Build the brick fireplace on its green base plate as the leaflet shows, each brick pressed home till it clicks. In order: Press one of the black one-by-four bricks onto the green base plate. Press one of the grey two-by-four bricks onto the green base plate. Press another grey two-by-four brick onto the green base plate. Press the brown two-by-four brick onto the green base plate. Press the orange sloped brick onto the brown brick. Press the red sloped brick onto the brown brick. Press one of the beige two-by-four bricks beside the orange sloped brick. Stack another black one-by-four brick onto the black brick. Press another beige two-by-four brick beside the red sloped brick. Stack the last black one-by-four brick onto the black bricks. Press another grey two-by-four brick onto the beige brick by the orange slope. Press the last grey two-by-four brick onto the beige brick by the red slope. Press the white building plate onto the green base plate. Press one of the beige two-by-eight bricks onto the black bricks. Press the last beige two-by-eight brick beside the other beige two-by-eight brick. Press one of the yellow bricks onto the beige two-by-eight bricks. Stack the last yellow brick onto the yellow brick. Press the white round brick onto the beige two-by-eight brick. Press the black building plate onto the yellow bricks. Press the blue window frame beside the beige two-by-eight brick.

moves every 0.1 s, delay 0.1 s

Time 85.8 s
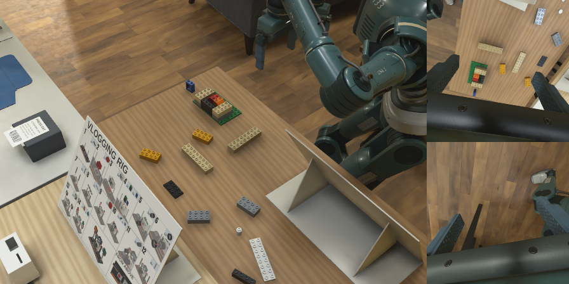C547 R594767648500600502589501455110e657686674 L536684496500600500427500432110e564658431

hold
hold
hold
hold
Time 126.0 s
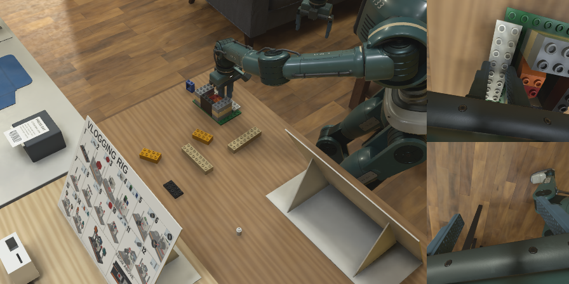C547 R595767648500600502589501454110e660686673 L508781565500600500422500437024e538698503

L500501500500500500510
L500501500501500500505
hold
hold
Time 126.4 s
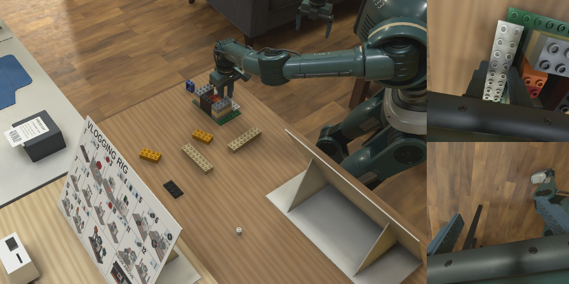C547 R595767648500600502589501454110e660686673 L508781565500600501422501437029e538698503

hold
L500496500
L501492500
L503491503
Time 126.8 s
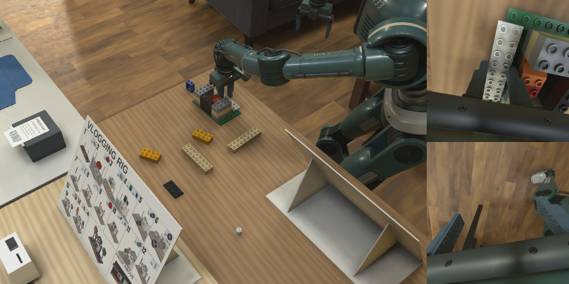C547 R595767648500600502589501454110e660686673 L508780565500600501422501437029e538698502

L507495507500500500477
L511499510
L513501511
L512505509
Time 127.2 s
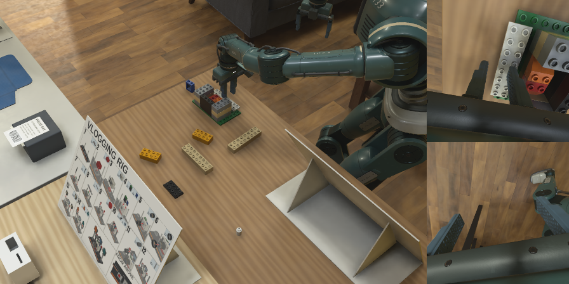C547 R595767648500600502589501454110e660686673 L511779568500600501422501437029e538696503

L508508506
L503510503
L500510500
L497508497
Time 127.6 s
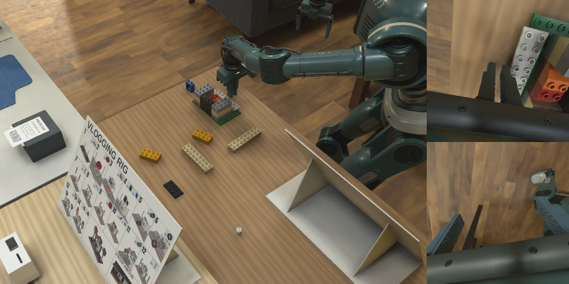C547 R595767648500600502589501454110e660686673 L514782570500600501422501437004e539698505

L494504495
L492501494
L494500495
L497500497
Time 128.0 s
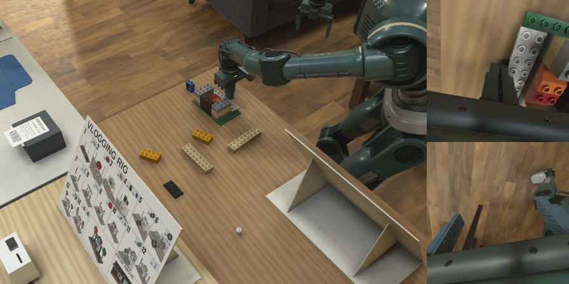C547 R595767648500600502589501454110e660686673 L511784568500600501422501437003e539700504

L499499499
L501495501
L501491502e497492502
L499489500
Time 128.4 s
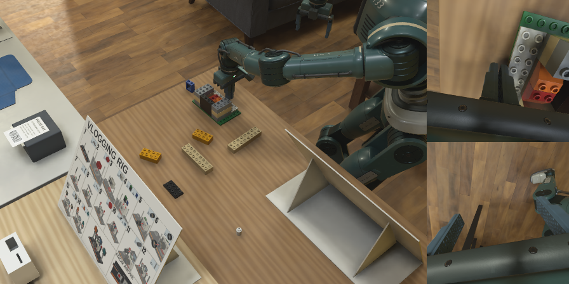C547 R595767648500600502589501454110e660686673 L511782568500600501422501437003e539699504

L496489496
L490493492
L487498489
L488504490
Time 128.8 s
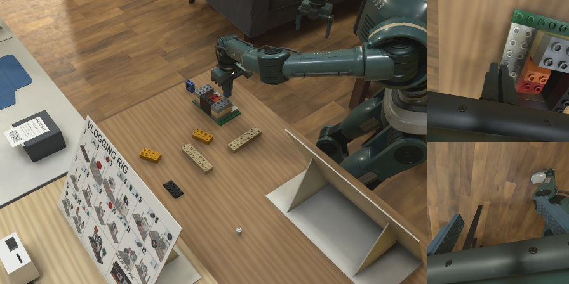C547 R595767648500600502589501454110e660686673 L508779566500600501422501437003e538696502

L493507493
L497507497
L499506499
L499510500
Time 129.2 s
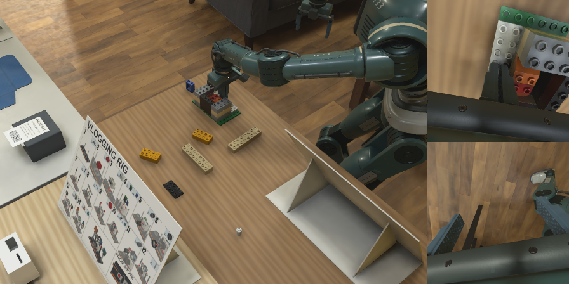C547 R595767648500600502589501454110e660686673 L506780564500600501422501437003e538698501

L499517500
L500523499
L500528499
L500529499
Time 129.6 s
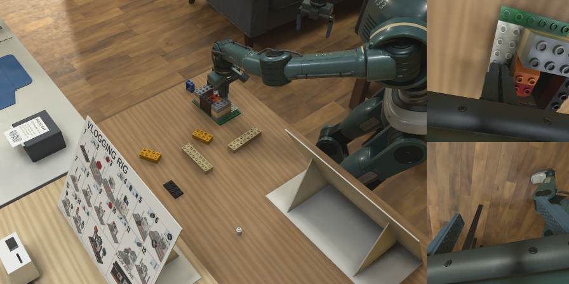C547 R596767647500600502589501454110e660686673 L506781564500600501422500437003e538698502

L498503501
hold
L498503501
R501499500
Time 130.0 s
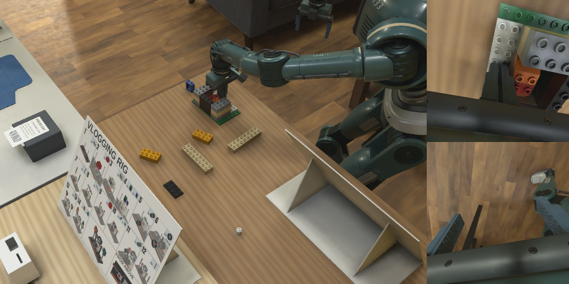C547 R595767648500600501589500454110e660686673 L505781564500600500422501437003e538699502

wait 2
L501502500
L501501500
L501500500
L501496499
L501484499
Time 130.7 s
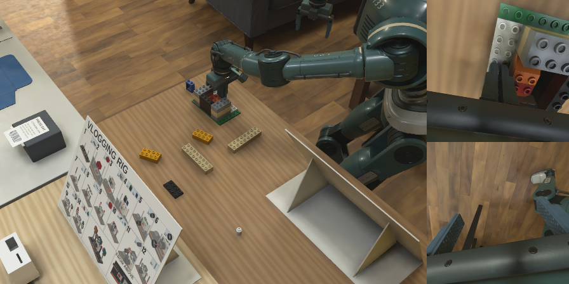C547 R595767648500600502589501454110e660686673 L505781564500600501422500437003e538699502

L500471498
L500458491e492473482
L501451482500500500527e492468471
L502458467e494472459
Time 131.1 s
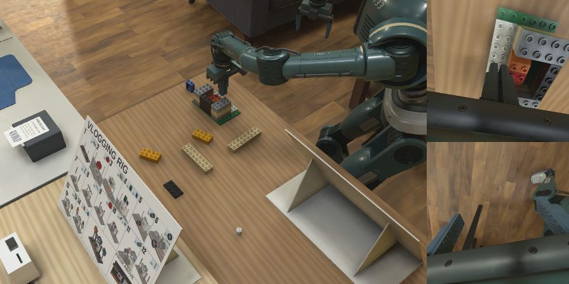C547 R595767648500600501589501454110e660686673 L505770563500600501422501437003e536692497

L504472454e498481451
L504488445e503488446
L504499441
L505504439
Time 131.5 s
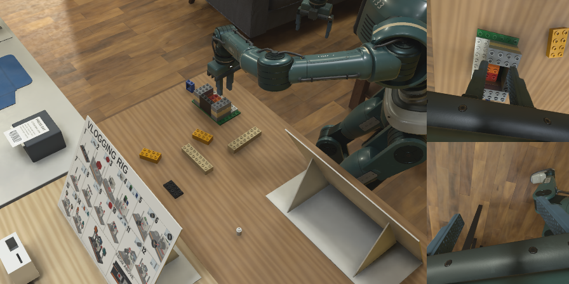C547 R595767648500600502589501454110e660686673 L506757545499600501422500438030e535683478

L505505440
L505505441499499499500
L505505440e521495455
L505505440
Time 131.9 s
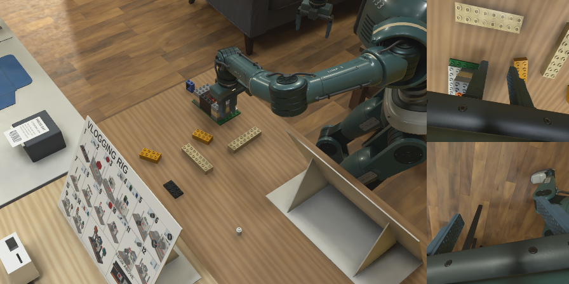C547 R595767648500600501589501454110e660686673 L508759520500600501422500437030e541683455

L505504441
L505504440
L505505440
L505505440
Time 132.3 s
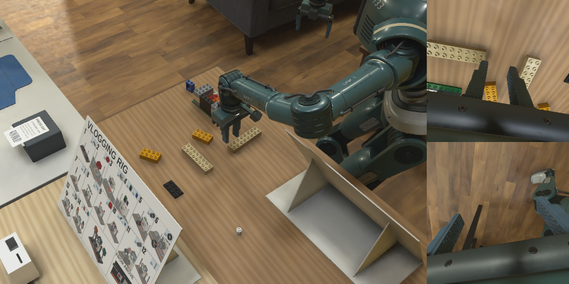C547 R595767648500600501589501454110e660686673 L510761494500600501422500437030e553682437

L505505440
L504507442e528496477
L504510445e526498482
L503513460e516501489
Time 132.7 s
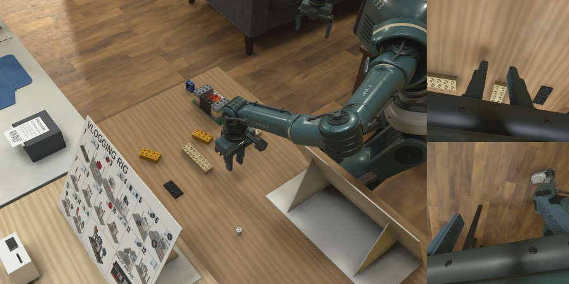C547 R595767648500600502589501454110e660686673 L512763469500600501422501437030e566682425

L503516475
L501510489
L500504496
hold
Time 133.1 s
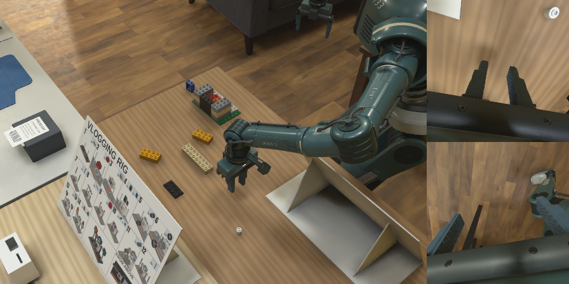C547 R595767648500600502589501454110e660686673 L512769457500600501423501437030e571682421

hold
hold
B506496500
B515489500
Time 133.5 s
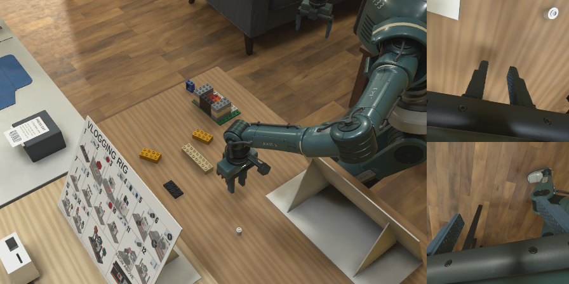C547 R595767648500600502589501454110e660686673 L512769456500600500423500437030e571682421

R499501501 B527481500
B536475500
L500500501 B543470501
B546467501
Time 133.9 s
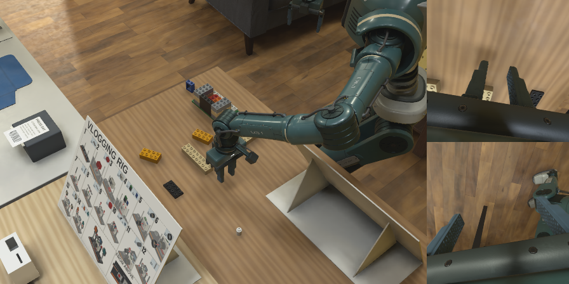C547 R586767659500600502589501454110e652686682 L503769468500600500423500437030e564682431

B546467500
B543469500
B538473500
B531478500
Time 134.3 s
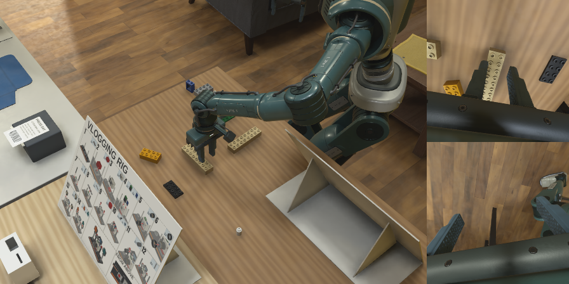C547 R572767678500600501589500454110e638686701 L489769487500600500423500437030e550682450

B521486500
B510493500
hold
hold
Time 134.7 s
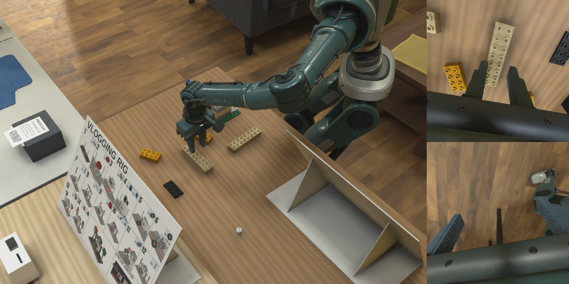C547 R566767686500600501589500454110e631686711 L484769495500600500423500437030e542682459

hold
hold
hold
hold
L498510503
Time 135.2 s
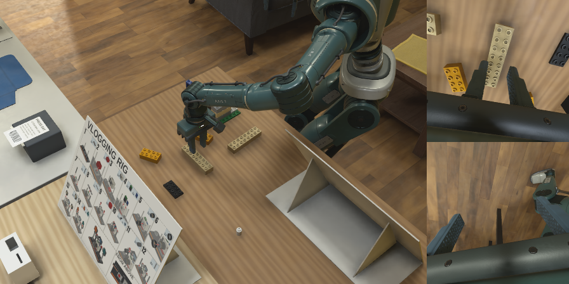C547 R567767685500600502589501454110e631686711 L484769494500600500423500437030e543682459

L497520506500501500500
L497526506500502500500
L498526504500502501500
L499519501
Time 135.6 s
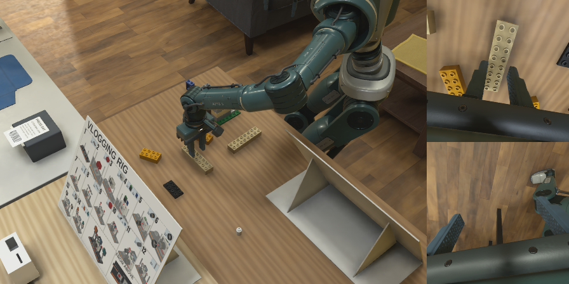C547 R567767686500600502589501454110e631686711 L483776496500600500422500438030e539684462

L499510500
hold
hold
L500501500500500500484
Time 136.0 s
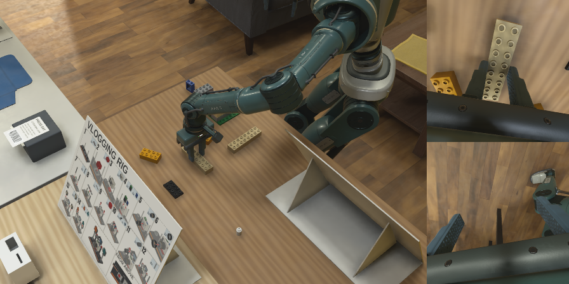C547 R567767686500600502589501454110e631686711 L483781496500600500421500438030e537686463

hold
hold
hold
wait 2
L501492507
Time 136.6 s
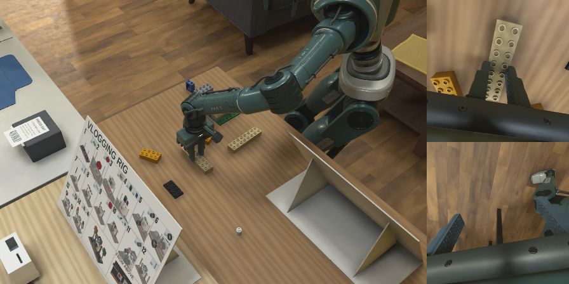C547 R567767686500600502589501454110e631686711 L483781496500600500421500438024e537686463

L503482517
L504475534
L506475547
L507477554e482495514
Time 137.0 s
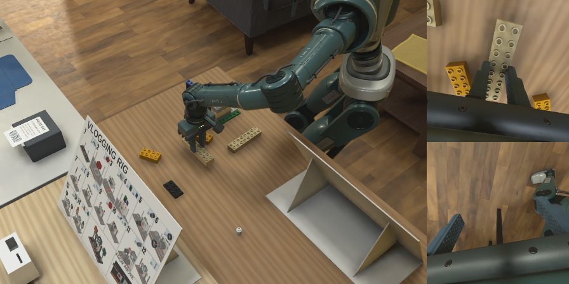C547 R567767686500600502589501454110e631686711 L484775504499600500421500438024e537684463

L508479556500499500500e479493517
L509479557
L509479557
L508480557
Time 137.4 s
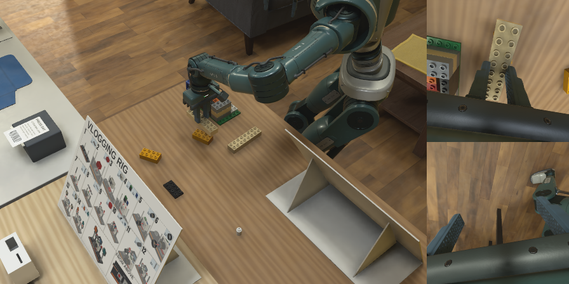C547 R567767686500600502589500454110e631686711 L487765527499600500422499438024e529682470

L508483555
L507492547e478498530
L505501535e483500526
L503504519e491499514
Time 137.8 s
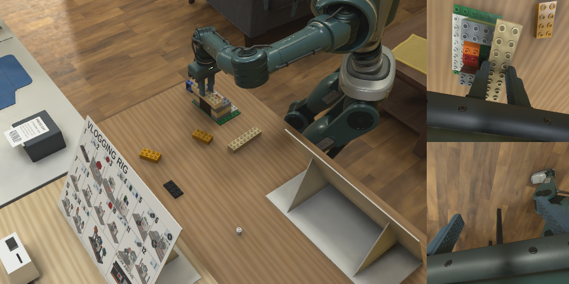C547 R567767686500600502589501454110e631686711 L491759550499600500422499438024e518681483

L501504506
hold
hold
hold
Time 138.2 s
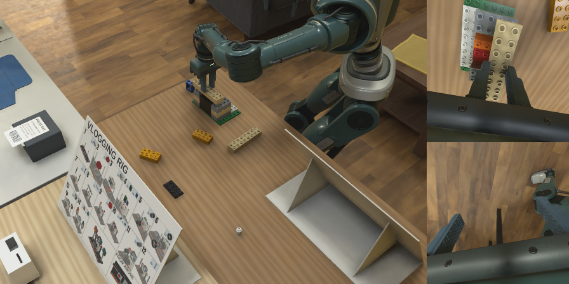C547 R567767686500600502589501454110e631686711 L492760554500600500422500438024e516681487

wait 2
L501504499
L502508497500500499500
L502510497
L501508499
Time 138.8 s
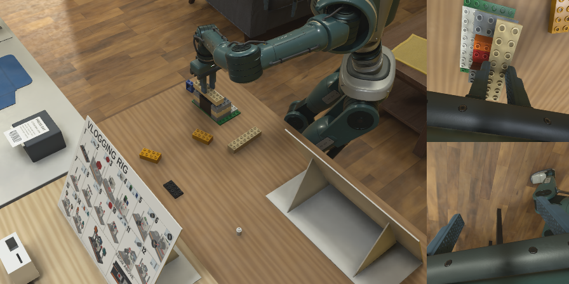C547 R567767686500600502589501454110e631686711 L492762554500600500422500438024e516682487

L500508500
L500509500
L500511500
L500515500
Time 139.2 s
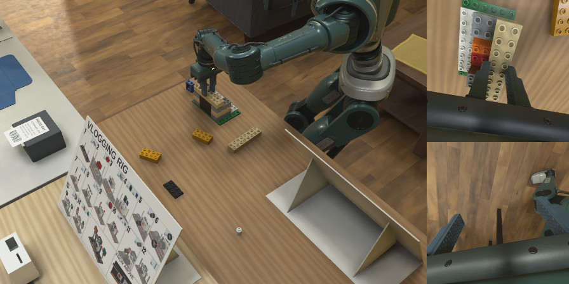C547 R567767686500600502589501454110e631686711 L492764554500600500422500438024e516683487

L500519500
L500522499
hold
hold
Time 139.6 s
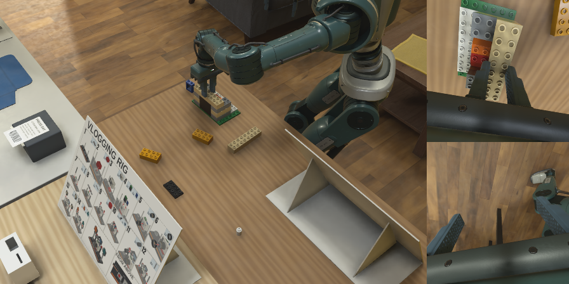C547 R567767686500600502589501454110e631686711 L492765554500600500422500438024e516684487

hold
hold
L500511500
L500502500
L500500500
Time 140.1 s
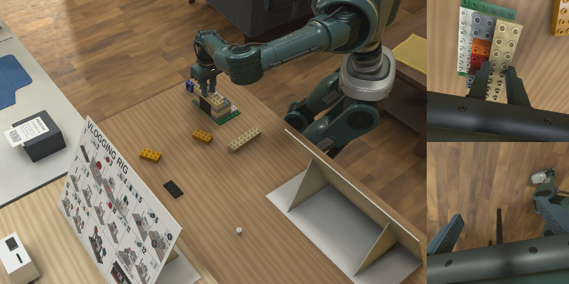C547 R567767686500600502589501454110e631686711 L492765554500600500422500438024e516684487

L500500500500500500510
L500500500500500500505
hold
L500500500
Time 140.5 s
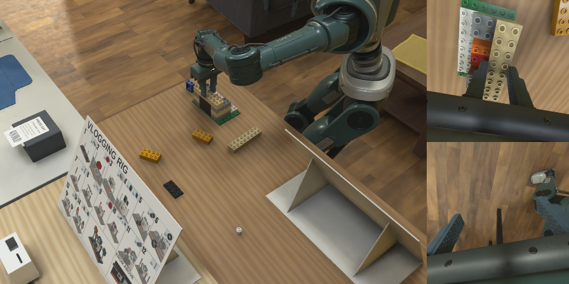C547 R567767686500600502589501454110e631686711 L492765554500600500422500438029e516684487

hold
L500499500
L501497499
L503490496500502500500
L508484491500506500500
L517486478500519500500
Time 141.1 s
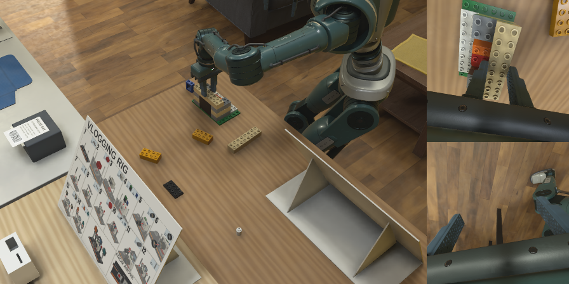C547 R567767686500600502589501454110e631686711 L493763553500600500421500438029e517683486

L526493467500532500500e524492466
L529500464500541500500e527495467
L526504469500544500500e526498471
L523506472500545499500
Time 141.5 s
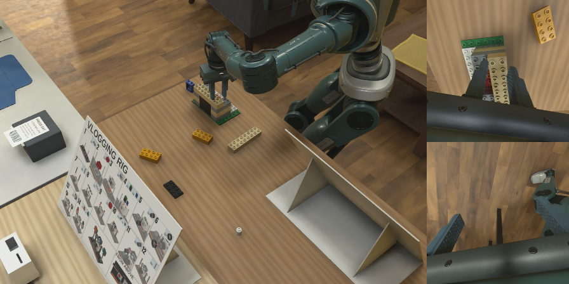C547 R567767686500600502589501454110e631686711 L502759541500600500403500475029e525680474

L522506472500546499500
L525507470500546500500
L527509468500544500500
L527514468499538500500
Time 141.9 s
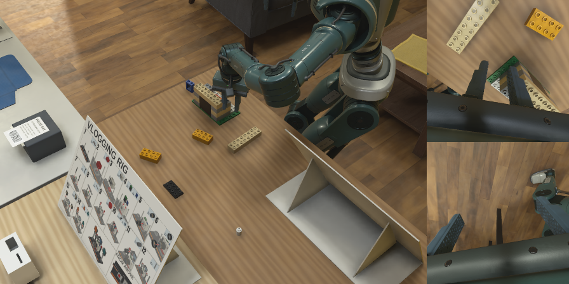C547 R567767686500600501589501454110e631686711 L512762529500600501409500540029e538681462

L524518470499530500500
L515515481500517500500
L506509492
L501504498
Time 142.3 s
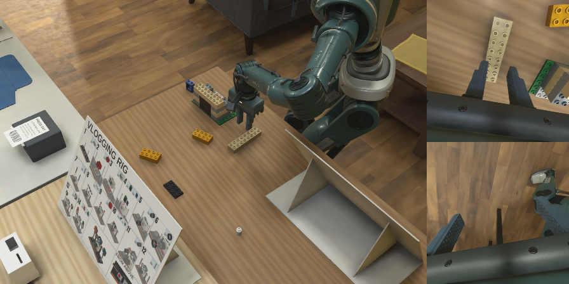C547 R567767686500600502589501454110e631686711 L521768517500600501434499575029e551682455

L500502500
hold
hold
L501509500
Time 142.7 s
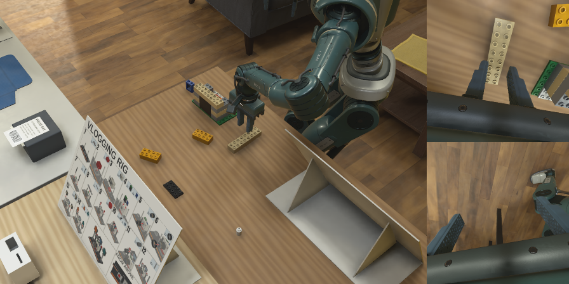C547 R567767686500600502589501454110e631686711 L522769517500600501434499575029e551682455

L501518500
L501524499
L500524499500499500500
L501518500
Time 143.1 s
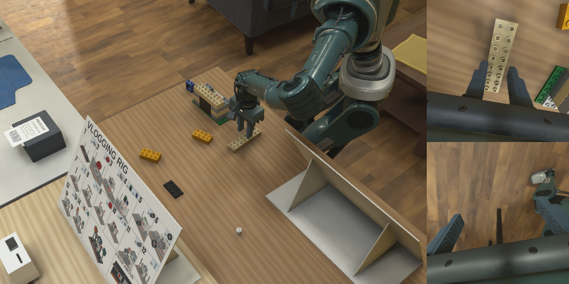C547 R567767686500600502589501454110e631686711 L522777517500600500434500575029e548684456

L500509501
L500503500
hold
hold
